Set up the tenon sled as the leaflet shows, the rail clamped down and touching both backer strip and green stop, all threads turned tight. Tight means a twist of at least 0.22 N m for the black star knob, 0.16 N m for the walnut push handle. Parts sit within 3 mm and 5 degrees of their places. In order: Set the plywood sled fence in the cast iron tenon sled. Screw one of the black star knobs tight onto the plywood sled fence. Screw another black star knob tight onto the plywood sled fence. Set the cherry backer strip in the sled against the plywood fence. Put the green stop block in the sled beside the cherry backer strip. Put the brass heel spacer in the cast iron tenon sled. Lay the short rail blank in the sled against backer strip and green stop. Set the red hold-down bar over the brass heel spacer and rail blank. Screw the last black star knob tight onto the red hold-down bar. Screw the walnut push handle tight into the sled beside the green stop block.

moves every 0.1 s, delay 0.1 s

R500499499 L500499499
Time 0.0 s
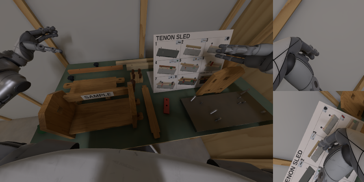C554 R574544330419513557557541571104t509490633i525612635m507613635r489613631e644586238 L402550359587514548542534416104t509510633i525388635m507387635r489387631e346583234 E506553

R500498499 L500498499
R500495499e500495500 L500494499e500495501
R500490499e500491500 L500489499e500490500
R500484498e499486500 L500485499e500485500
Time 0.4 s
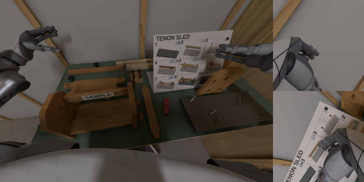C554 R574544331419513557557541571104t509490633i525612635m507613635r489613631e644585238 L402549359587513548542534416104t509510633i525388635m507387635r489387631e346583235 E506553

R500480498e500481500 L500481499e500481500
R500476499e501477501 L500476499e500478501
R500473499e502474502 L500472498e499476502
R501473499e502474502 L501473498e499476502
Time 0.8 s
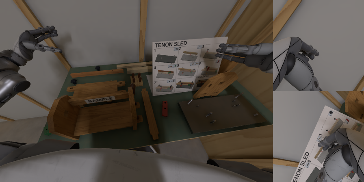C554 R574543330419513557557541571104t509490633i525612635m507613635r489613631e645586239 L402549359587513548542534416104t509510633i525388635m507387635r489387631e346584235 E506553

R501477499e501478501 L500477499e500479501
R500479499e500480501 L500478499e500480501
R500480499e499481500 L500479499e500480501
R500479499e500480500 L500479499e500480501
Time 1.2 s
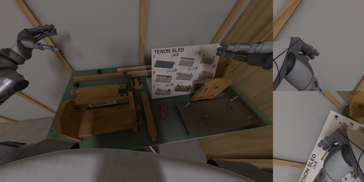C554 R574542330419513557557541571104t509490633i525612635m507613635r489613631e645584239 L402548359587514548542534416104t509510633i525388635m507387635r489387631e345582235 E506553

R500479498e500480500 L500479499e500481501
R500480498e500481500 L500480499e500481500
R500481499e499482500 L500481498e500481500
R500479499e500480500 L500479498e500480500
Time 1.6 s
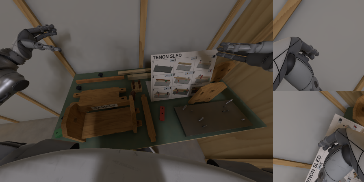C554 R574542330419513557557541571104t509490633i525612635m507613635r489613631e645584239 L402548359587514548542534416104t509510633i525388635m507387635r489387631e345582235 E506553

R500479499e500479500 L500478499e500480501
R500478499e500479500 L500478499e500479501
R500478499e500479500 L500478499e500479501
R500478499e500479500 L500478499e500479501
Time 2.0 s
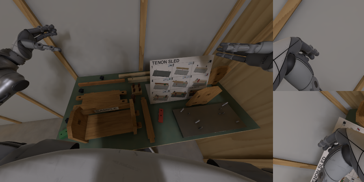C554 R574542330419513557557541571104t509490633i525612635m507613635r489613631e645584239 L402548359587514548542534416104t509510633i525388635m507387635r489387631e345582235 E506553

R500479498e500480500 L500478499e500479501
R500478498e500479501 L500477498e500479501
R501478499e500479500 L500479498e500480501
R501479499e500480500 L500480499e500480501
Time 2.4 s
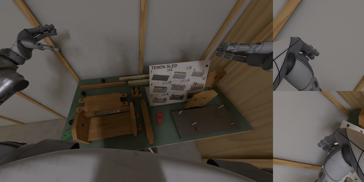C554 R574542330419513557557541571104t509490633i525612635m507613635r489613631e645585239 L402548359587514548542534416104t509510633i525388635m507387635r489387631e345583235 E506553

R500480499e500480500 L500479499e500480501
R500479499e500480500 L501478499e500480501
R500480498e499481500 L501480498e501480500
R500483498e498484498 L500483498e501482499
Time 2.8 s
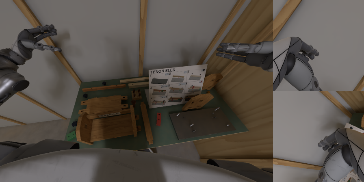C554 R574542330419513557557541571104t509490633i525612635m507613635r489613631e645585239 L402548359587514548542534416104t509510633i525388635m507387635r489387631e345582235 E506553

R500488498e498488498 L500488499e501486500
R500493499e499493500 L500493499
hold
hold
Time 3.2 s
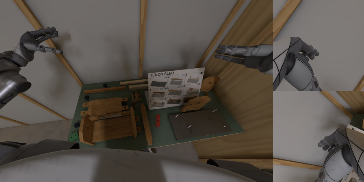C553 R574544331419513557557541571104t509490633i525612635m507613635r489613631e644586238 L402550359587514548542534416104t509510633i525388635m507387635r489387631e346583234 E506553

hold
hold
hold
B500500497
B500500488
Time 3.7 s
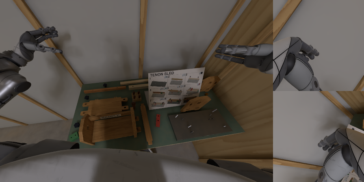C554 R574544330419513557557541571104t509490633i525612635m507613635r489613631e644586238 L402550359587514548542534416104t509510633i525388635m507387635r489387631e346583235 E506553

B500500474
B500500459
B500500447
B500500438
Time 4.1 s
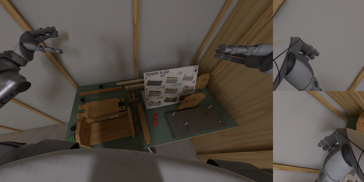C554 R574544330419513557557541571104t509490633i525612635m507613635r489613631e645586238 L402550359587513548542534416104t509510633i525388635m507387635r489387631e346583234 E506553

B500500431
B500500427
B500500426
B500500429
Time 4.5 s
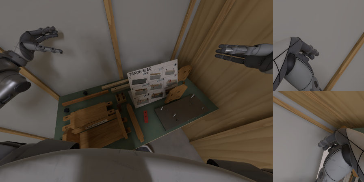C554 R574544330419513557557541571104t509490633i525612635m507613635r489613631e644586238 L402550359587514548542534416104t509510633i525388635m507387635r489387631e346583234 E506553

B500500436
B500500444
B500500456
B500500470
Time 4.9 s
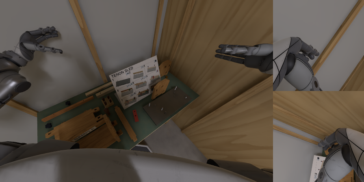C554 R574544330419513557557541571104t509490633i525612635m507613635r489613631e644586236 L402550359587514548542534416104t509510633i525388635m507387635r489387631e346583236 E506553

B500500485
hold
hold
hold
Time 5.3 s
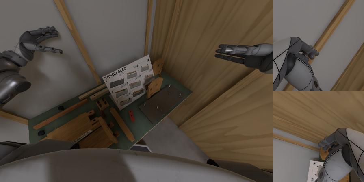C554 R574544330419513557557541571104t509490633i525612635m507613635r489613631e644586238 L402550359587514548542534416104t509510633i525388635m507387635r489387631e346583234 E506553

hold
L501503499499500501500i500501500m500501500r500501500
L502510499497500503500t500498501i500502501m500502500r500502500
L502519500495499505500t500496501m500501500r500503500
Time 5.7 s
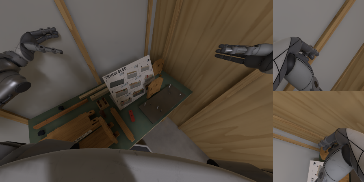C554 R574544330419513557557541571104t509490633i525612635m507613635r489613631e644586238 L402551359586515548541533415104t509510633i525389635m507388635r489387631e346583234 E506553

L503528501492498507500t500486503i500507502m500504500r500505500
L504537501490497510500t500499500i500504500m500503500r500502500
L505543502488497512500t500500499i500504499m500505500r500504500
L506545502488497512500i500501499m500505500r500505500
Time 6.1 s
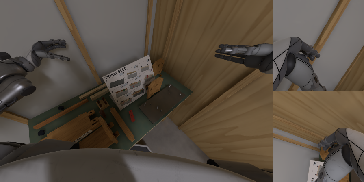C554 R574544330419513557557541571104t509490633i525612635m507613635r489613631e644586238 L403565360582531548541527413094t510503635i525395636m506392635r489391631e345582233 E506553

L506545502488496512500t500499500i500503500m500505500
L506545502488495512500t501495499i500505500m500505500r500505500
L506545502488495512500t501493499m500505500r500505500e502506513
L506545503488495513500t501492500i500504500m500505500r500505500
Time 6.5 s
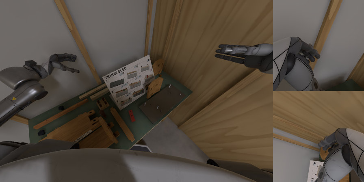C554 R574544330419513557557541571104t509490633i525612635m507613635r489613631e644586238 L406589362570555545543517411085t510500634i525400635m506399635r489399631e346586237 E506553

L506546503488495513500t501497500i500505500m500505500r500505500
L506546503489494512500t501496500i500505500m500505500r500505500
L506546502489494512500t501496500i500505500m500505500r500505500
L507546502489494513500t501496500i500505500m500505500r500505500
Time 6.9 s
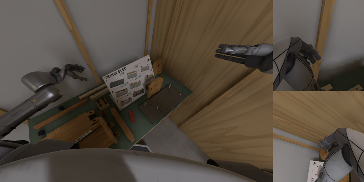C554 R574544330419513557557541571104t509490633i525612635m507613635r489613631e644586238 L407610363555574539548511413073t511494634i525405635m506405635r489405631e349592244 E506553

L507546503490493513500t501496500i500505500m500505500r500505500
L507546503490493513500t501496500i500505500m500505500r500505500e514521525
L507546503490493513500t501494500i500505500m500505500r500505500e515521526
L507547503491493513500i500505500m500505500r500505500e519524526
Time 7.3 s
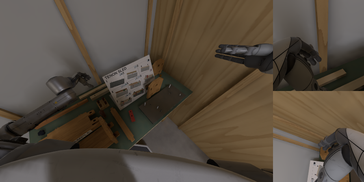C554 R574544330419513557557541571104t509490633i525612635m507613635r489613631e644586238 L410631365536588532555507417062t512489634i525411635m506411635r489411631e355601254 E506553

L506546503492493513500t501495500i500505500m500505500r500505500e522526523
L505542502493494511500t501496500i500505500m500505500r500505500e521523517
L504537501495496508500t501496500i500505500m500505500r500505500e518519511
L502528500t501496500r500503500
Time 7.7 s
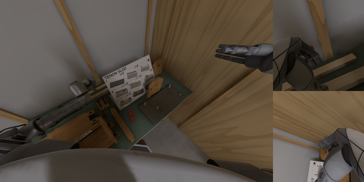C554 R574544330419513557557541571104t509490633i525612635m507613635r489613631e644586238 L411650366519595525561508421050t513484634i525418635m506417635r489417631e363611261 E506553

L500518499t501496500
L500508498500500500500t500495500i500503500m500502500
Lt501487498i500508499m500504499
L499499500t500499500i500499500m501500500
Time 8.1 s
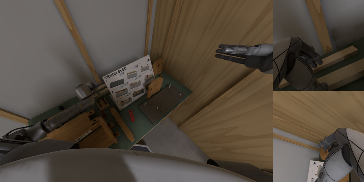C554 R574544330419513557557541571104t509490633i525612635m507613635r489613631e644586238 L411655366518595524561509421039t514477634i525422635m506421635r489419631e365614261 E506553

Li500497500m500499500
hold
L500503499
L500508500i500501500r500501500
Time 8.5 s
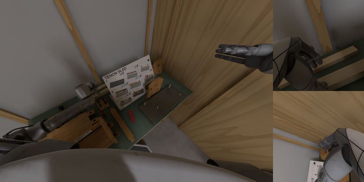C554 R574544330419513557557541571104t509490633i525612635m507613635r489613631e644586238 L411655366518595524561509421043t514479634i525419635m506420635r489419631e366614261 E506553

L500514500500499500500i500501500
L500519501t500499500m500501500r500501500
L500521500t500496500i500501500e506507499
L500519500t500499500r500501500
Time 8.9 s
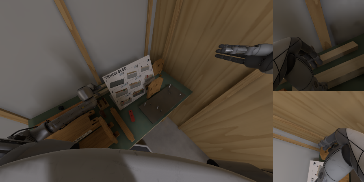C554 R574544330419513557557541571104t509490633i525612635m507613635r489613631e644586238 L411663366518595524562508422042t514478634i525420635m506420635r489419631e368617260 E506553

L500515499t500496500i500502500r500504500
L500510499t500501500i501500500r500501500
L499505499i500499500
Li500499500r500498500
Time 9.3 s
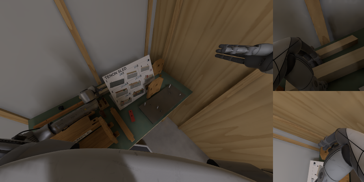C554 R574544330419513557557541571104t509490633i525612635m507613635r489613631e644586238 L411668366518595524562509422041t514478634i525421635m506421635r489421631e370618259 E506553

hold
L500499499
hold
hold
L500499499
L500498499
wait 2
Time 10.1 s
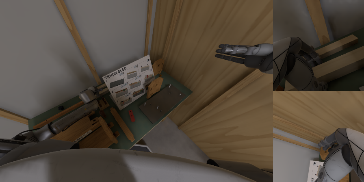C554 R574544330419513557557541571104t509490633i525612635m507613635r489613631e644586238 L412668366518595525562509422041t514478634i525421635m506421635r489420631e370618259 E506553

hold
Lt501497500i500503500m500503500r500503500
Lt501495500i500505500m500505500r500505500
Lr500505500
Lt500501500i500505500m500505500r500505500
Li500505500m500504500r500505500
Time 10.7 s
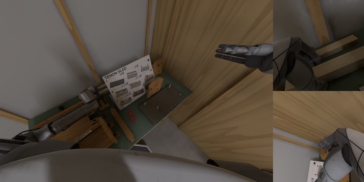C554 R574544330419513557557541571104t509490633i525612635m507613635r489613631e644586238 L412668366518595525562509422033t514475634i525425635m506425635r489425631e370618259 E506553

Li500505500m500504500r500505500
Li500505500m500505500r500505500
Li500505500r500505500
Li500505500m500505500r500505500
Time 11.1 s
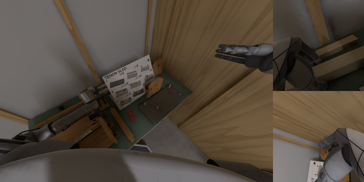C554 R574544330419513557557541571104t509490633i525612635m507613635r489613631e644586238 L411668366518595525562509422030t514477634i525431635m506431635r489431631e370618259 E506553

Li500499500m500505500r500505500
Li500498500m500505500r499500500
Lt501491499i499505499m500501499r500502499
Lt502474494i498515496m500505497r500504499
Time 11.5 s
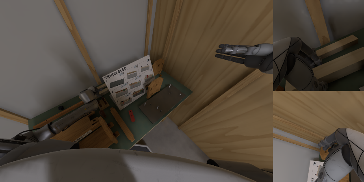C554 R574544330419513557557541571104t509490633i525612635m507613635r489613631e644586238 L411668366518595525562509422029t514479634i525432636m506435636r488434632e370618259 E506553

Lt504461487i497522492m500509495r500505498
Lt505457483i497522490m500512494r500506498
Lt505457483i497524490m499513495r500507498
Lt505458484
Lt505458483
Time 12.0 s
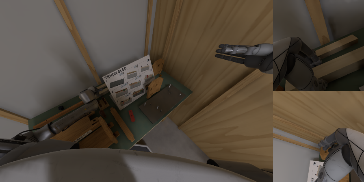C554 R574544330419513557557541571104t509490633i525612635m507613635r489613631e644586238 L412668366518595524561508422024t514475634i524435635m507435635r488435632e370618259 E506553

Lt505458483r500507497
L500498499t505457483
L500494499t505457483
L500489499t505457482
L499484499t505457482
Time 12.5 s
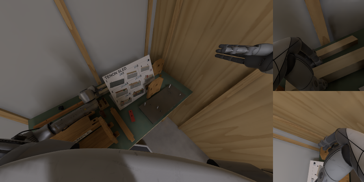C554 R574544330419513557557541571104t509490633i525612635m507613635r489613631e644586238 L412666366518595524562508422024t514475634i525436636m506435635r488435631e369618259 E506553

L500483499t505457482
L500486499t504457483r500506498
L500491500t504457483
L500495500t504457483e498496503
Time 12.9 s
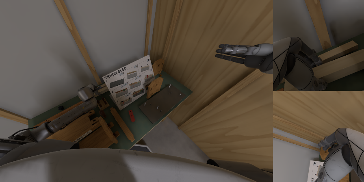C554 R574544330419513557557541571104t509490633i525612635m507613635r489613631e644586238 L412661366518595524562509422024t514475634i525435636m506435635r488435631e368617260 E506553

Lt504457483r501505498
Lt504457483
Lt504457483i496524489
L499498499502500499500t504457483
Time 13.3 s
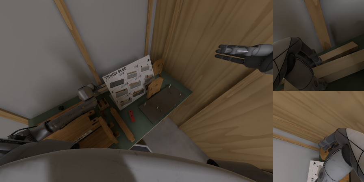C554 R574544330419513557557541571104t509490633i525612635m507613635r489613631e644586238 L412660366518595524562509422024t514475634i523435636m506435635r489435631e367616261 E506553

L499496499503500497500t504457483
L499495498503500496500t504457483i503525489r500504499
L499494498503500496500t504457483
L499494498503500496500t503458483
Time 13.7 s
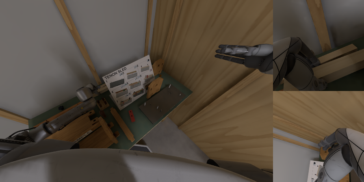C554 R574544330419513557557541571104t509490633i525612635m507613635r489613631e644586238 L412659366521594527562509422024t514475634i523435636m506435635r489436631e367616259 E506553

L499494498504500495500t503457483i496523490r500505498
L499495499504500495500t503457482i494521490r500506498
L499495499503500496500t504457483
L499496499502500497500t504456483
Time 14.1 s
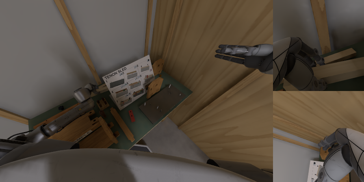C554 R574544330419513557557541571104t509490633i525612635m507613635r489613631e644586238 L412657366527591532562509422023t514476634i529437635m506435635r489434631e366616255 E506553

Lt504457483i494522490
L500498499501500499500t504457483i495523490
Lt504457482i496524489
Lt504457482
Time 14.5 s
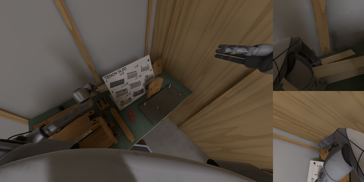C554 R574544330419513557557541571104t509490633i525612635m507613635r489613631e644586238 L412657366528590533562509422024t514475634i522435636m506435635r489435631e366616254 E506553

L498499497t504457482
L495500493500499500500t504457483i495522490
L492500489500498500500t504457483
L489501486500497501500t504457483
